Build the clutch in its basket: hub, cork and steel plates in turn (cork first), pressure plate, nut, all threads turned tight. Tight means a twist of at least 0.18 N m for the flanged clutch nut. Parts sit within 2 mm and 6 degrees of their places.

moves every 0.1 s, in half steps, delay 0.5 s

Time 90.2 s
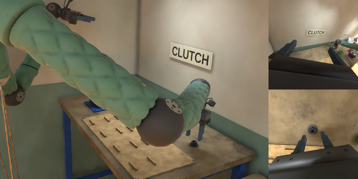C518 R570641518500600500572500430049e518571402 L445532639598518495495498400110e353619572

hold
R499500502500504500500
R501504503500506500500
R501510505498512499500
R503516506498516499500
R503522506500516500500
R502526504500512500500
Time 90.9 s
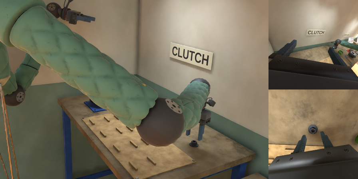C518 R570641518500600500572500430049e518571402 L445532639598518495495498400110e353619572

R501520503
R497514501
R497506501
hold
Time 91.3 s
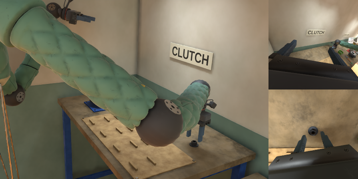C518 R571644519500600500564500424049e517573405 L445532639598518495495498400110e353619572

R498498499
R498498499500500500460
R498496499500500500460
R497496501500500500460
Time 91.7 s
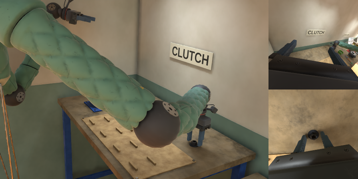C518 R572648519500600500562500421049e516574407 L445532639598518495495498400110e353619572

R496496500500500500460
R496496500500500500476
hold
R498494499
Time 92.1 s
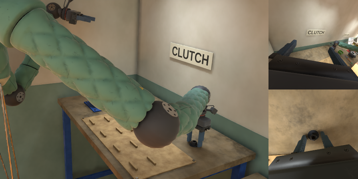C518 R572649519500600500562500421049e516574407 L445532639598518495495498400110e352619572

R497484501
R492470505
R475462522500498500500
R451462543500496500500
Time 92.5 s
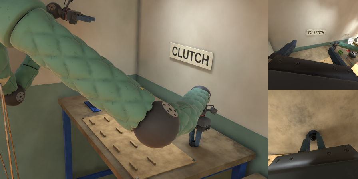C518 R571649519500600500562500421021e516574407 L445532639598518495495498400110e353619572

R431468562500494500500
R423472571500492500500
R419474575500492500500
R420476573500492500500e489522566
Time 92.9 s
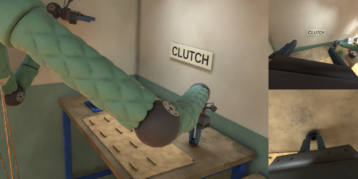C518 R570646520500600500562500421021e517574406 L445532639598518495495498400110e353619572

R417478574500492500500
R417478574500492500500
R420474573500492500500
R420476573500492500500
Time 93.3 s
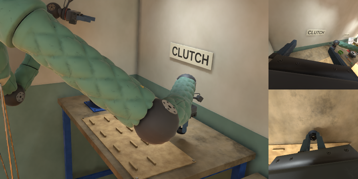C518 R557640533500600500565500424021e517575412 L445532639598518495495498400110e352619572

R420476573502492501500
R420478573502492501500
R420476573500492500500
R421476572500492500500
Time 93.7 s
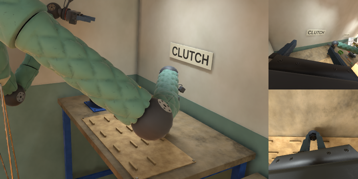C518 R538635551500600499570499429021e514579427 L445532639598518495495498400110e353619573

R421476572500492500500
R421476572500492500500
R422476570500492500500e469506584
R418476572502492501500
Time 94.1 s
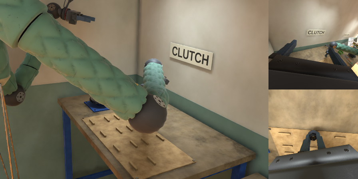C518 R523631565500600500574500433021e512580437 L445532639598518495495498400110e353619573

R418476572502492501500
R422476570501492498500
R423478568500492500500
R421476572502492501500
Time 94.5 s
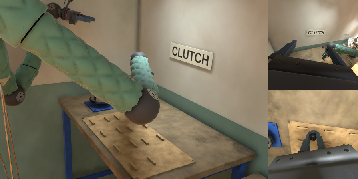C518 R506627581500600499578499437021e508581453 L445532639598518495495498400110e353619573

R421478572502494501500
R423484568500494500500
R422490570
R425494567e441490581
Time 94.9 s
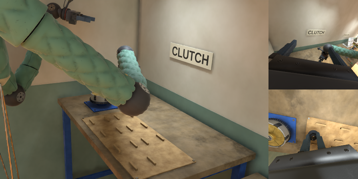C518 R487622599500600499582500442021e500581473 L444532639598518495495498400110e353619573

R434498556503498499500
R447498543
R467496529
R481496517
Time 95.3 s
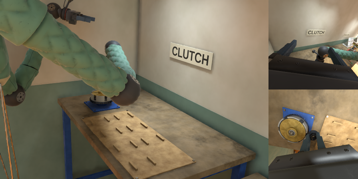C518 R471619614500600499584500446021e491578490 L444532639598518495495498400110e353619573

R490496506
hold
hold
hold
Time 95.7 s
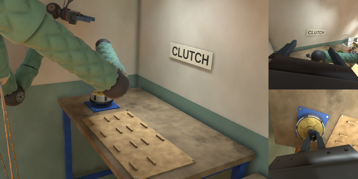C518 R459620625500600500585500447021e483577501 L444532639598518495495498400110e353619572

hold
hold
R503496495
hold
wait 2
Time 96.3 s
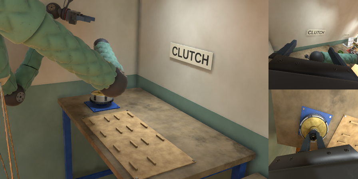C518 R458620626500600500585500447021e482577502 L444532639598518495495498400110e353619572

R499502497498500499500
R499508497
R499510497
R499512497
R499512497
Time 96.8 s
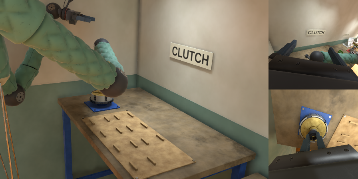C518 R458620626500600500585500447021e482577501 L445532639598518495495498400110e353619572

R499510497
R499506497
R499504497500508500500
R499500497500544500500
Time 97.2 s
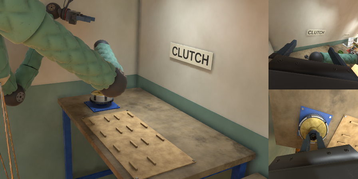C518 R458622626500600499585499447021e481577502 L444532639598518495495498400110e353619572

R499498497500584500500
R499498497501608498500
R498498496501612498500
R498498496502612501500e439538508
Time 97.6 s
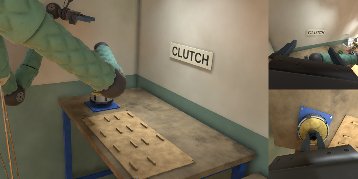C518 R458625626500600499583499445022e481578501 L445532639598518495495498400110e353619572

R498498496502612501500
R497498498502612501500
R497498498503612499500
R497498498503612499500
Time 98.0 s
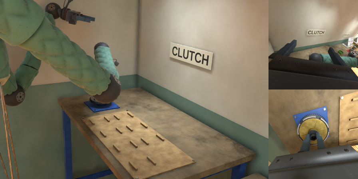C518 R459625626501600499539499408021e476583501 L444532639598518495495498400110e353619572

R497498498502610501500
R498498499502610501500
R498498499502602501500e456508516
R498498499503600499500e476502514
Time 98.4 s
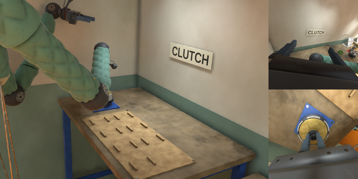C518 R459625625500600499460499408021e464591501 L444532639598518495495498400110e353619572

R498498499503602499500e488498512
R498498499503602499500e496494511
R500498500501602498500e507490509
R500498500501600498500e501492510
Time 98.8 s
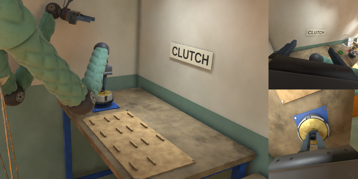C518 R458625625500600499407500463021e451597502 L444532639598518495495498400110e353619572

R500498500501602498500e497494510
R500498500501604498500e499492509
R500498500501600498500e508488510
R500498500501600498500e501490510
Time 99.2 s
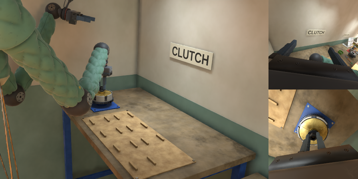C518 R458625625500600499406500535021e447598502 L445532639598518495495498400110e353619572

R501498498501600498500e501492510
R501498498501602498500e506490510
R501498498499600497500e508490510
R501498498499600497500e497492512
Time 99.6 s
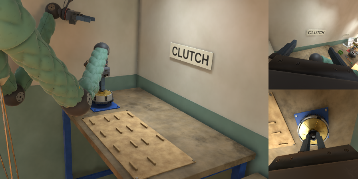C518 R458625625499600499462500593021e448598502 L444532639598518495495498400110e353619572

R501498498499602497500e498492511
R501498498501602498500e506490510
R501498498501580498518e498492511
R501498498501542498500
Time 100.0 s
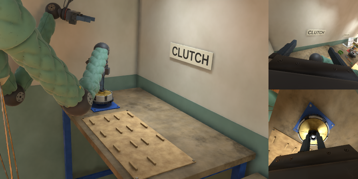C518 R458625626499600500533501594021e448598502 L444532639598518495495498400110e353619572

hold
hold
hold
R499496495500500500500
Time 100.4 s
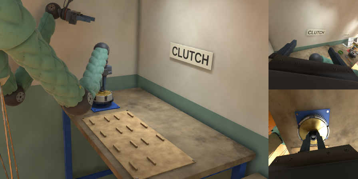C518 R458625626500600500586500551021e448598503 L445532639598518495495498400110e353619572

hold
hold
hold
R499496497500454500500
R499496497500410500500e558470504
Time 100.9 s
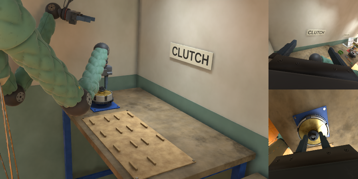C518 R458626626500600500589500546039e447598503 L445532639598518495495498400110e353619572

R502496497500392500500
R502496497500390500500
R499496497499390502500
R499494497499390502500e562458509
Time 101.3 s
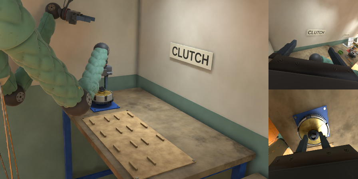C518 R458625626500600500582500557039e449598502 L444532639598518495495498400110e353619572

R499494497499390502500
R502496497499390502500
R502494497501390503500
R500494496501390503500e545454510
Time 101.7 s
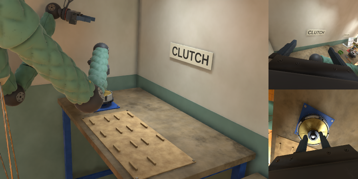C518 R458626626501600500527500596039e459594501 L445532639598518495495498400110e353619572

R499496497500390500500
R501496498500392500500
R499496497499390502500
R499494497499392502500
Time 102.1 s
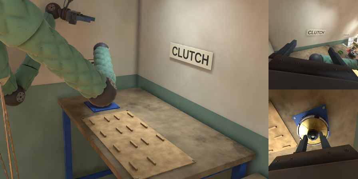C518 R458625626501600499449501586039e471586501 L445532639598518495495498400110e353619573

R499496497500392500500e528454516
R499496497500390500500
R499496497499390502500
R499496497499390502500
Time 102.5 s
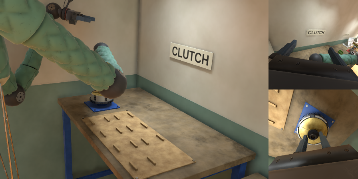C518 R458625626501600500403501523039e481578501 L445532639598518495495498400110e353619572

R499496497500390500500
R499496497500392500500
R499496497499392502500
R500494496499388502500e510462518
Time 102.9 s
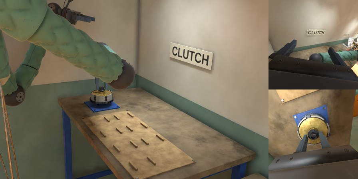C518 R458625626501600499422500437039e489567503 L445532639598518495495498400110e353619572

R499496497501388503500
R499496497502392501500
R499496497500392500500
R499494497500396500500e502468520
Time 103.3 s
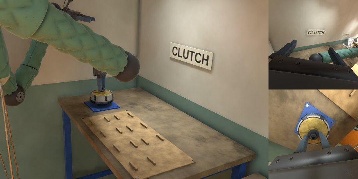C518 R458625626501600499490499400039e494560505 L445532639598518495495498400110e353619572

R499496497500434500500
R499496497500476500500
hold
R499496497500500500461
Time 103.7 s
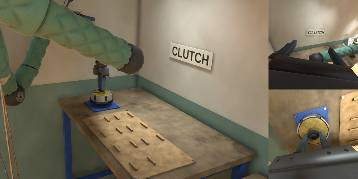C518 R458625625500600500557500418039e496555506 L445532639598518495495498400110e353619572

hold
hold
hold
R499496497502508501500
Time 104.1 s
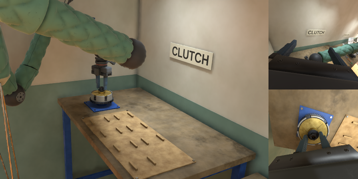C518 R458625626501600499585499447039e498550507 L445532639598518495495498400110e353619572

R499496497502544501500
R499496497500584500500
R498496496500606500500
R498496496500612500500
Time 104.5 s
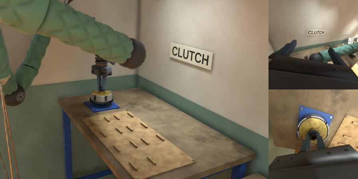C518 R458625626501600499585499447021e498550507 L445532639598518495495498400110e353619572

R497496498500612500500e476530505
R497498498501612498500
R498498499501610498500
R498498499500612500500
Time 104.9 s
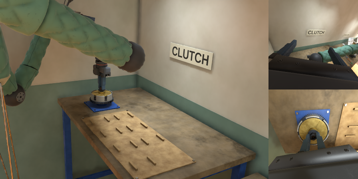C518 R458625626500600499548499412021e496554506 L445532639598518495495498400110e353619572

R498498499502610501500
R498496499502612501500
R498496499500612500500e466534503
R498496499503610499500
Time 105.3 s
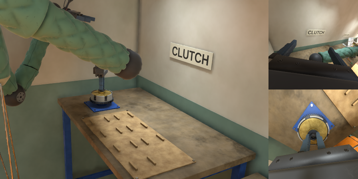C518 R458625625501600499470500405021e493561504 L445532639598518495495498400110e353619573

R498496499503612499500
R498496499501610498500
R498498499503612499500e461532507
R500498500503610499500
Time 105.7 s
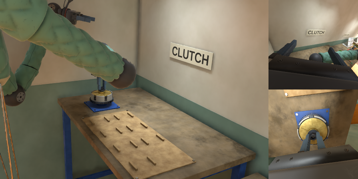C518 R458625625500600499415500447021e489568503 L445532639598518495495498400110e353619573

R500498500503612499500
R500496500503612499500
R500496500503610499500
R500496500502610501500e447530511
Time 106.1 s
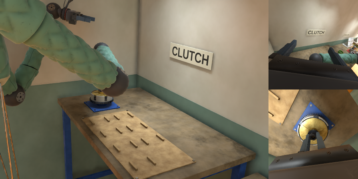C518 R458625625500600499406501534021e481578501 L444532639598518495495498400110e353619572

R500496500502610501500
R501496498501612498500
R501498498501612498500e439524513
R501498498503612499500
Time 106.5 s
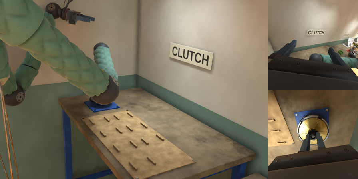C518 R458625625500600499451501587021e474584501 L444532639598518495495498400110e353619572

R501498498503610499500
R499498497502604501518e440516518
R499498497502566501500
hold
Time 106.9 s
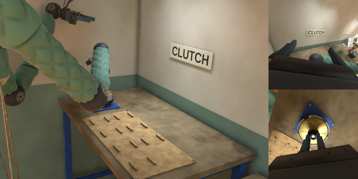C518 R458625625501600499529501596021e463592501 L444532639598518495495498400110e353619572

hold
hold
hold
hold
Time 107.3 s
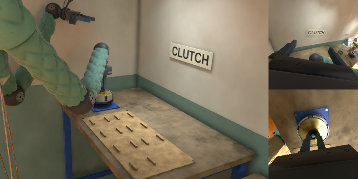C518 R458626626500600499586500550032e450597502 L444532639598518495495498400110e353619572

hold
R499496497500456500500
R499496497500410500500
R502496497500392500500e567464505
R502496497500392500500
R502494497499390502500
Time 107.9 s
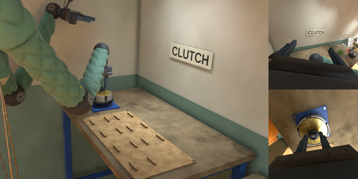C518 R458626626500600500588500547039e448598502 L445532639598518495495498400110e353619572

R499496497499390502500e558458508
R499496497499392502500
R499496497501390503500
R499496497501392503500
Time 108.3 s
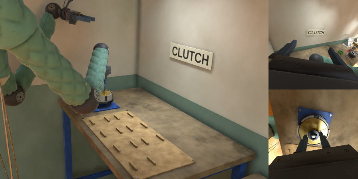C518 R458626626501600500546500589039e460593501 L445532639598518495495498400110e353619572

R499494497500392500500e543452514
R499494497500390500500
R501496498499392502500
R499498497499390502500
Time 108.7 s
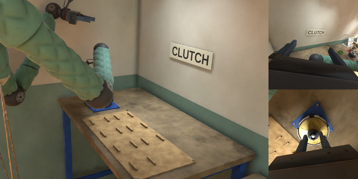C518 R458626626501600499476501597039e470588501 L445532639598518495495498400110e353619572

R499496497500392500500
R499496497500392500500e526456515
R499494497499390502500
R501494498499390502500
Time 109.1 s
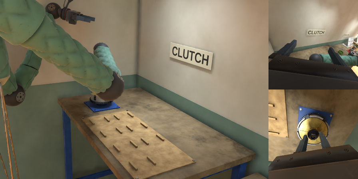C518 R458625626501600500414501551039e480579501 L445532639598518495495498400110e353619572

R500496496499390502500
R500496496500390500500
R499496497500388500500e514460515
R499496497501390503500
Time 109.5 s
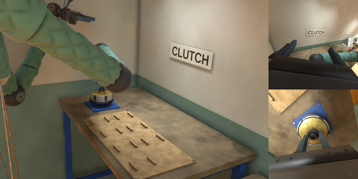C518 R458626626501600500404501473039e487571502 L445532639598518495495498400110e353619572

R499496497499390502500
R499498497500390500500
R498496499500390500500
R499496497500392500500e504468516
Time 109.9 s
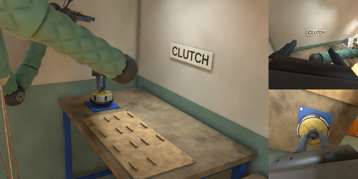C518 R458626626501600499462500408039e493561504 L445532639598518495495498400110e353619572

R499494497500398500500
R500496496499436502500
R498496496
R498496496502496501500
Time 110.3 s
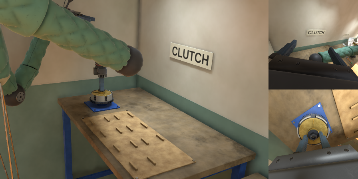C518 R458626626501600499532499405039e496556506 L445532639598518495495498400110e353619572

R499496497502500501461
hold
hold
hold
